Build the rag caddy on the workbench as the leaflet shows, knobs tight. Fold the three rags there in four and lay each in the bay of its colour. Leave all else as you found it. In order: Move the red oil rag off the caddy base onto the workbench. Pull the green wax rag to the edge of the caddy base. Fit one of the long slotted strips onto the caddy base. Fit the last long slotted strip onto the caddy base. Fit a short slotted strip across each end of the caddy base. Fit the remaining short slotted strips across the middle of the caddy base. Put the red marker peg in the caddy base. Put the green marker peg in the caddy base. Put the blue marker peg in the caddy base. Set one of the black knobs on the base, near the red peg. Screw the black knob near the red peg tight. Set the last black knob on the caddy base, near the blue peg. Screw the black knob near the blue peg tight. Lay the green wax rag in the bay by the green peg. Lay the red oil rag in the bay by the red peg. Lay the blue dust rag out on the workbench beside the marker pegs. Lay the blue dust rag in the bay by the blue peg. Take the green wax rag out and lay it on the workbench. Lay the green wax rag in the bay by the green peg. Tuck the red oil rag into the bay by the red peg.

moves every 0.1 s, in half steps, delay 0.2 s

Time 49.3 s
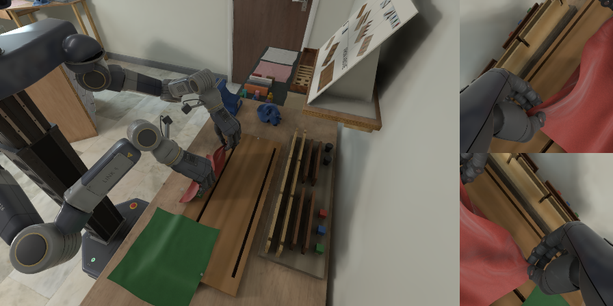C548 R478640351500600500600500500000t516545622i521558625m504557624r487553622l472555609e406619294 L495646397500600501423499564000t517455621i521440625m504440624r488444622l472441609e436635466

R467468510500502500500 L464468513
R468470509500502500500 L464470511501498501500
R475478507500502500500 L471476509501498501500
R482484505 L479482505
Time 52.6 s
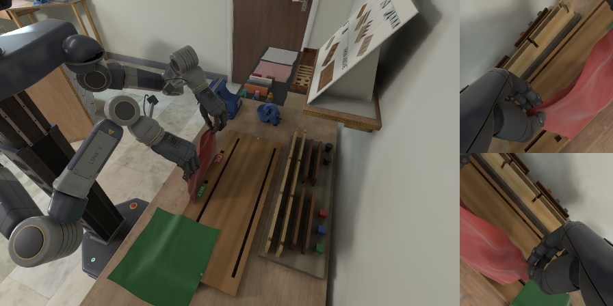C548 R468630354500600500600500491000t516545622i521558625m504557624r487553622l472555609e408615294 L485632401499600501418499558000t517455621i521440625m504440624r488444622l472441609e436631470

R472524507 L473522506
R472522507 L472522507
R475522507 L472520507
R474522509 L474520509
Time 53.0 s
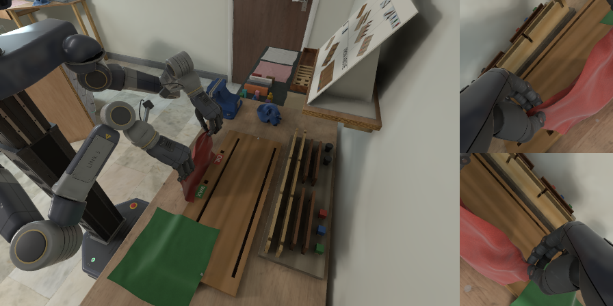C548 R463635356500600500600500492000t516545622i521558625m504557624r487553622l472555609e407620294 L480638403499600501418499558000t517455621i521440625m504440624r488444622l472441609e431636471

R474522509 L474522509
R472522507 L474522509
R472522507 L472522507e471520509
R474522509 L472520507e471518509
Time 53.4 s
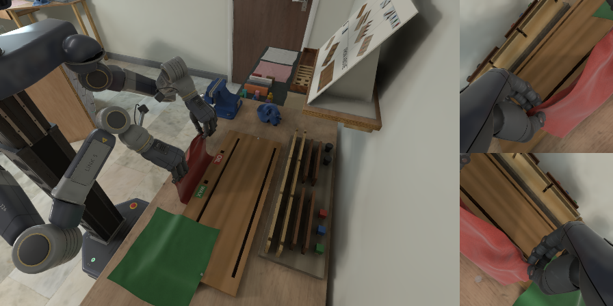C548 R458640358500600500600500492000t516545622i521558625m504557624r487553622l472555609e405624294 L474643405499600501418499558000t517455621i521440625m504440624r488444622l472441609e425642473

R474522509 L474522509e469522505
R474522509 L474522509e469524502
R474522509 L475522507e467524500
R472522507 L475522507e466522499
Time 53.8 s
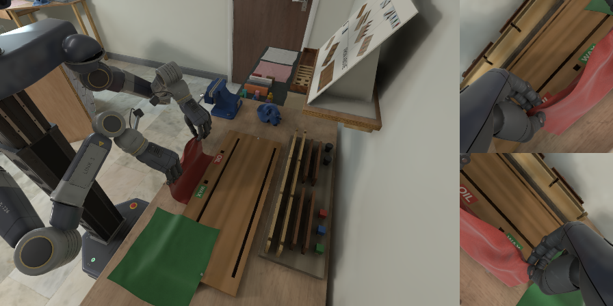C548 R452646360500600500600500492000t516545622i521558625m504557624r487553622l472555609e403627294 L469648407499600501418499558000t517455621i521440625m504440624r488444622l472441609e418646474

R473522506 L474522509e465522501
R475522507e494510498 L472522507
R474522509 L472522507
R474522509 L474522509
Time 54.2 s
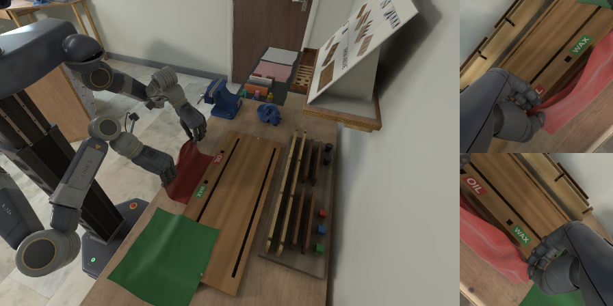C548 R447650362500600500600500491000t516545622i521558625m504557624r487553622l472555609e402630294 L464652409499600501418499558000t517455621i521440625m504440624r488444622l472441609e412650474

R474522509 L474522509
R475522507 L474522509
R475522507 L475520507
R479518505 L480516504
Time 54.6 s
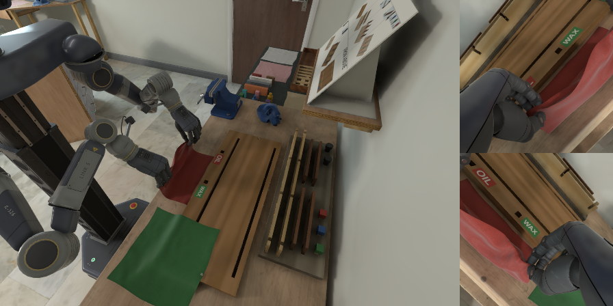C548 R442656364500600500600500492000t516545622i521558625m504557624r487553622l472555609e400634294 L458658411499600501418499558000t517455621i521440625m504440624r488444622l472441609e400657472

R483512504 L486512504
hold
hold
hold
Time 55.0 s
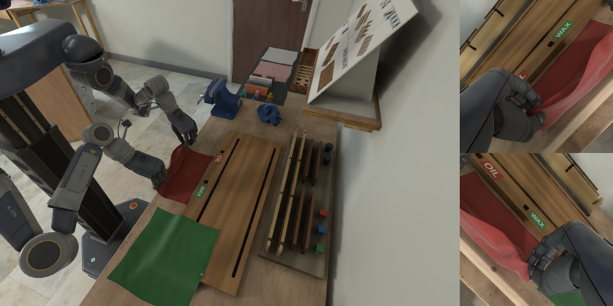C548 R438659365500600500600500492000t516545622i521558625m504557624r487553622l472555609e398636295 L455662412499600501418499558000t517455621i521440625m504440624r488444622l472441609e394660470

hold
hold
R497506500 L497504500
R499512501 L499508501499498499500
R501518501 L501512501
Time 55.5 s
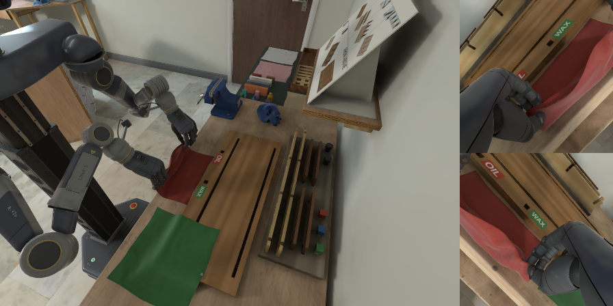C548 R438659365500600500600500492000t516545622i521558625m504557624r487553622l472555609e398636295 L455662412499600501418498558000t517455621i521440625m504440624r488444622l472441609e393660470

R504522501500502500500 L504516501
R510522498 L508518500499498499500
R513520498500502500500e494502495 L513518498
R514520496501504499500e496500496 L514516496501498499500
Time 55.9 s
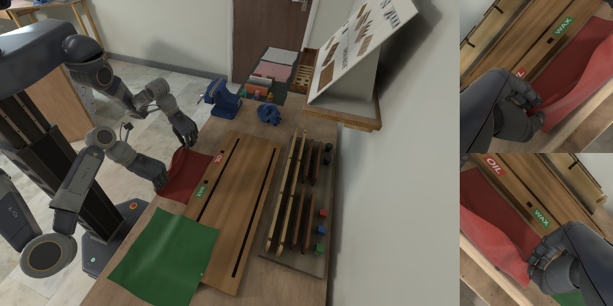C548 R439664366500600500600500491000t516545622i521558625m504557624r487553622l472555609e397638295 L456665412499600500418499557000t517455621i521440625m504440624r488444622l472441609e390662468

R515518495 L512516495501498499500
R515516495500502500500 L515516495500496500500
R517516496500502500500 L517514493
R517516496500502500500 L517512493499498499500
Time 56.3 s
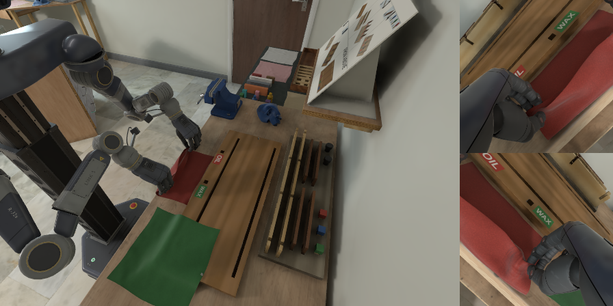C548 R443668365500600500599500489000t516545622i521558625m504557624r487553622l472555609e396638294 L459669412500600500417500555000t517455621i521440625m504440624r488444622l472441609e390663466

R517514493500502500500 L517512493500498497500
R518514492 L518512495
R517514493501502499500 L517512493500498500500
R512510495 L512508495
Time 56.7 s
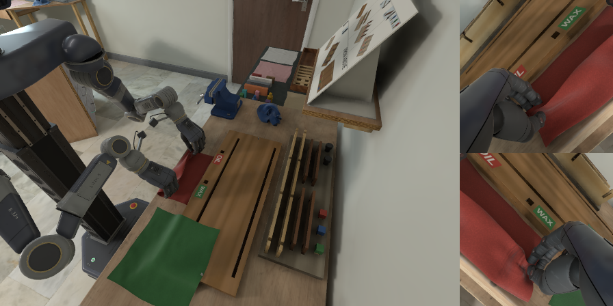C548 R447672364500600500599500487000t516545622i521558625m504557624r487553622l472555609e395639294 L464672410500600500416500554000t517455621i521440625m504440624r488444622l472441609e391663465

R508506497500502500500 L508504497
L504502498
hold
hold
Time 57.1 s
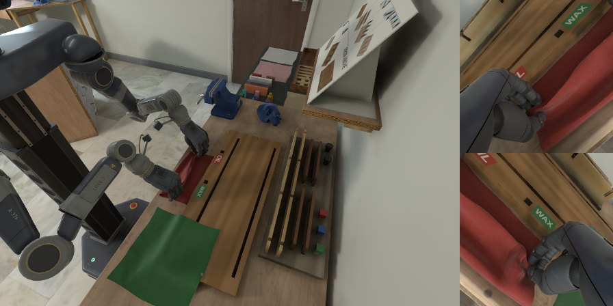C548 R450674363500600500599500486000t516545622i521558625m504557624r487553622l472555609e395640295 L467674409500600500415500553000t517455621i521440625m504440624r488444622l472441609e393662465

hold
R499500499
R499504499 L497502500
R499506499 L497504500
R497506500 L499504499
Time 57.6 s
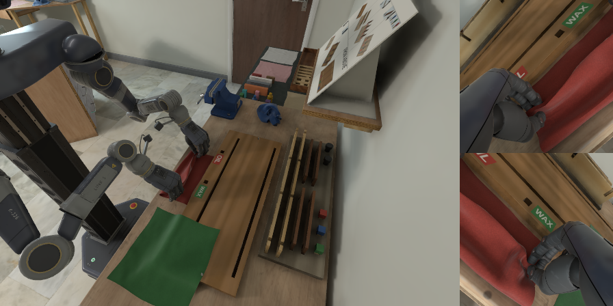C548 R450674363500600500599500486000t516545622i521558625m504557624r487553622l472555609e395639294 L467674410500600500415500553000t517455621i521440625m504440624r488444622l472441609e393663465

R497506500t501510496i499491497m500497499
R499502499t500503499i500494498m500498500r500502500l500502500
Rt499494502i500498500m500500501r500504500l500504500 L497500500
Rt499492502i500500501m500501501r500504500l500504500
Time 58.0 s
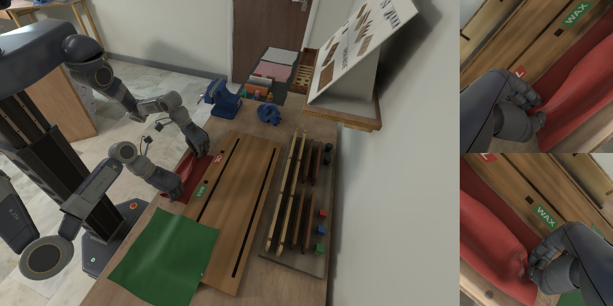C548 R450676363500600500599500486000t516544622i521558625m504557624r487554622l472556609e394640295 L467675409500600500415500553000t517455621i521440625m504440624r488444622l472441609e392663465

Rt499492502r500503500 L499500499
Rt500493502i500501500 L499500499
R497502500t500494502 L497502500
Rt500494501 L497502500
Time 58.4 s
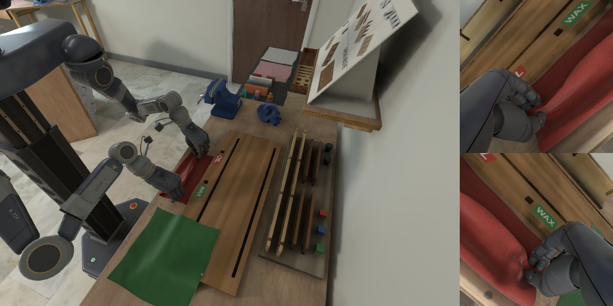C548 R450676363500600500599500486004t515538624i521557626m504558625r487558622l472560609e394640294 L467675409500600500415500553000t517455621i521440625m504440624r488444622l472441609e392663465

R497502500t500495501
L499502499
hold
R497500500
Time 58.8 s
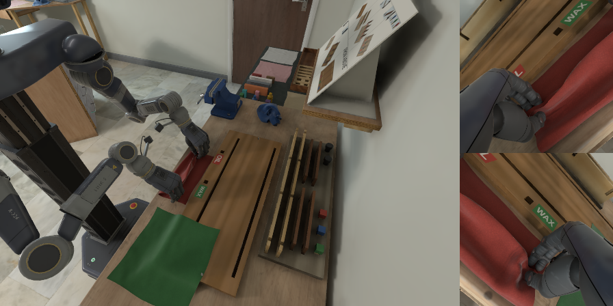C548 R450676363500600500599500486007t515536624i521558625m504558625r487558622l472560609e394640295 L467676409500600500415500553000t517455621i521440625m504440624r488444622l472441609e392663464

hold
R497502500 L497500500
hold
L497502500
hold
Rt499497501
hold
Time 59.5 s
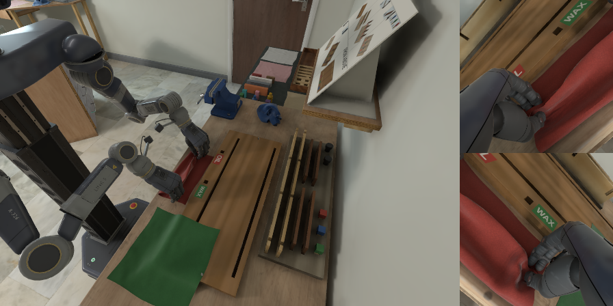C548 R450675363500600500599500486008t515535625i521558625m504558625r487558622l472560609e394640295 L467676409500600500415500553000t517455621i521440625m504440624r488444622l472441609e391663464

Rt499498501
Rt499495501i500502500m500502500r500502500l500503500 Lt500492497i499509497
R497500500 Lt499499500i499505499m500502500r500498500l500499500
Rt500494501 Lt499508502i500501500m500500501r500497500l500497500
R497502500t500495500 L500502500t499511503i500500501r500496500l500496500
Rt500493500i500503500m500503500r500503500l501502500 Lt499514503i500497501m500497501r500495500l500495500
Lt499513502i500496500
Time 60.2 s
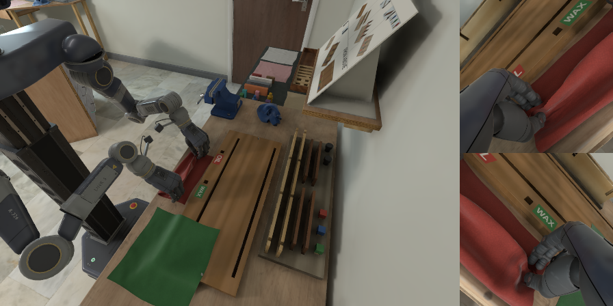C548 R450675363500600500599500486012t515533625i521560625m504560625r487560622l472563609e394640295 L467676409500600500415500553003t516459622i521441625m504441625r488441622l472439609e391663464

R499502499i500502500 Lt499512502i500495500r500498500
Rt499496500l500501500 Lt499509501i500496500m500498500
Rt499495500i500502500m500502500r500502500l500503500 Lt499511501i500497500m500495500r500498500l501498500
Rt498495500 L499502501500498500500i500499500
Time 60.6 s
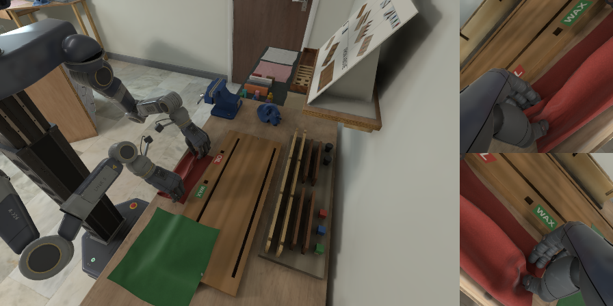C548 R450675363500600500599500486018t516529624i521562625m504563625r487563622l473564609e394640295 L467676409500600500415500553015t515468624i521437625m504439625r488437622l472435609e392663464

Rt498493500i500504500m500504500r500504500l500504500 L500502500t500512501i500497500m500495500r500496500l500496500
R500502500 Lm500498500
Rt498492500i500504500m500504500r500504500l500504500 L500502500t500510500i500496500m500497500r500496500l500496500
R500500500 L500504500l500497500
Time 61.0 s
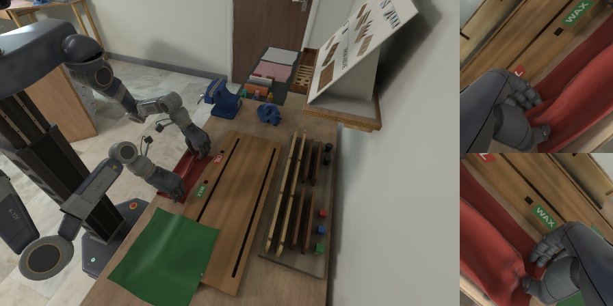C548 R450676363500600500599500486025t515526624i521565625m504566625r487566622l473568609e394640295 L467676409500600500415500553027t515476624i521434625m504433625r488434622l473432609e392663464

R501500499500502500500t499492500i500504500m500504500r500504500l500504500 L500504500t499509500i500496500m500496500r500496500l500496500
Rt499494501 L500502500500498500500t499507501l500497500
R499502499t500493501i500504500m500504500r500504500l500504500 L500502500t499508501i500494501m500495501r500496500l500496500
R500502500 L500504500i500496500l500497500
